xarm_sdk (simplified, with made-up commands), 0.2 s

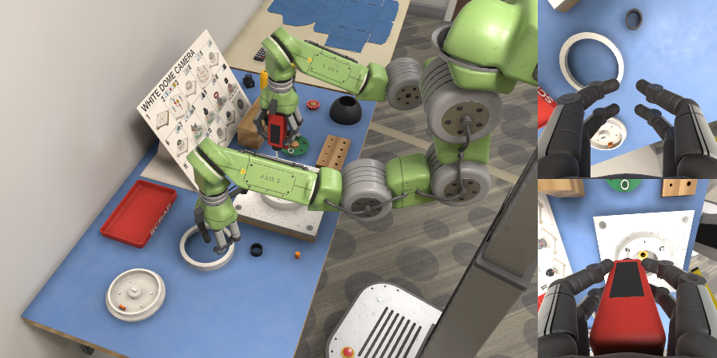R 495 88 199, 0 1 -100, -97 -24 0, 32, tips 18 -24 146, 18 25 145, -18 27 146, -18 -24 146. L 440 405 131, 0 0 -100, -96 28 0, 19, tips 18 18 146, 18 -18 146, -18 -18 146, -18 18 146. Base. Camera -27 900 1042, 38 -57 -72, -82 -57 2
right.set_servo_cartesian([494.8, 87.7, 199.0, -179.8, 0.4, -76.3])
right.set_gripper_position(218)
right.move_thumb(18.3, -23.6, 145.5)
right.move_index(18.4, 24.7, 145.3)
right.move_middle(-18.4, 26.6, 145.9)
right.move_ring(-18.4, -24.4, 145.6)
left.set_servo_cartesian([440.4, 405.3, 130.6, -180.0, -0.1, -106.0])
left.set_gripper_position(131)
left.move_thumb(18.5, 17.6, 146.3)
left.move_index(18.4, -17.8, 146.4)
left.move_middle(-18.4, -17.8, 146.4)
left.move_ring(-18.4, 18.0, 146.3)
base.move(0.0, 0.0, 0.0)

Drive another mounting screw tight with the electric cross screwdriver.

right.set_servo_cartesian([493.7, 89.0, 206.2, -179.9, 0.3, -76.8])
right.set_gripper_position(114)
right.move_thumb(18.0, 6.2, 132.1)
right.move_index(19.4, -16.9, 123.9)
right.move_middle(-18.4, -17.0, 123.9)
right.move_ring(-17.4, 17.1, 123.6)
left.set_servo_cartesian([441.0, 405.5, 130.2, -180.0, -0.1, -106.0])
left.set_gripper_position(132)
left.move_thumb(18.5, 17.7, 146.2)
left.move_index(18.4, -18.6, 146.6)
left.move_middle(-18.4, -17.4, 146.4)
left.move_ring(-18.4, 18.6, 146.3)
